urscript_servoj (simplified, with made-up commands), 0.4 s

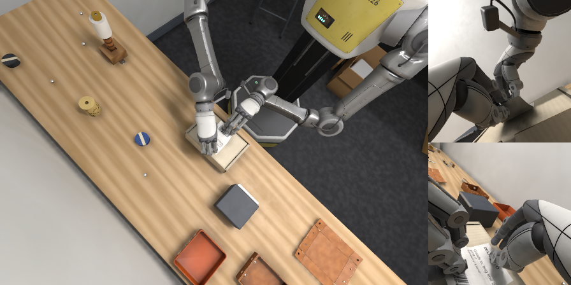R joints 64 44 -83 93 35 -14 55, 718 -11 90, 14 39 -91, 67 64 38, 9, tips 17 40 134, 25 64 136, 6 65 135, -11 66 132. L joints 25 9 -58 93 -65 -71 86, 629 -22 107, 82 6 -57, -56 -9 -82, 0, tips 17 -42 133, 25 -53 135, 6 -55 135, -11 -49 130. Torso joints 694. Base. Camera 923 58 825, -29 -10 -95, -69 71 14
right: servoj([1.1168, 0.7767, -1.4467, 1.6236, 0.6181, -0.2453, 0.9533])
right: rq_move(233)
right: set_thumb([0.017, 0.040, 0.134])
right: set_index([0.025, 0.064, 0.136])
right: set_middle([0.006, 0.065, 0.135])
right: set_ring([-0.011, 0.066, 0.132])
left: servoj([0.4304, 0.1640, -1.0129, 1.6249, -1.1278, -1.2427, 1.5097])
left: rq_move(255)
left: set_thumb([0.017, -0.042, 0.133])
left: set_index([0.025, -0.053, 0.135])
left: set_middle([0.006, -0.055, 0.135])
left: set_ring([-0.011, -0.049, 0.130])
set_torso([0.694])
set_base([0.000, 0.000, 0.0000])

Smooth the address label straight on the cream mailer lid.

right: servoj([1.1116, 0.7714, -1.4498, 1.6103, 0.6178, -0.2397, 0.9484])
right: rq_move(199)
right: set_thumb([0.014, 0.025, 0.136])
right: set_middle([0.006, 0.066, 0.135])
left: servoj([0.4326, 0.1350, -0.9721, 1.6748, -0.9918, -1.2620, 1.3745])
left: set_index([0.025, -0.054, 0.135])
left: set_middle([0.006, -0.056, 0.135])
